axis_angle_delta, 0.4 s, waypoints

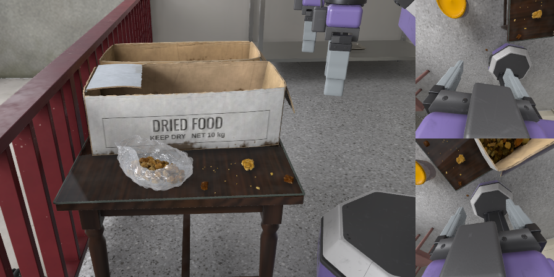R 358 29 803, 0 0 -100, 0 -100 0, 94. L 304 370 820, 0 0 -100, 0 -100 0, 94. Camera 338 1041 1027, 24 -86 -45, -96 -27 -1

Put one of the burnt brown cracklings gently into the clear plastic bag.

right position: 0.0 0.0 -5.0
left position: 0.0 0.0 -5.0
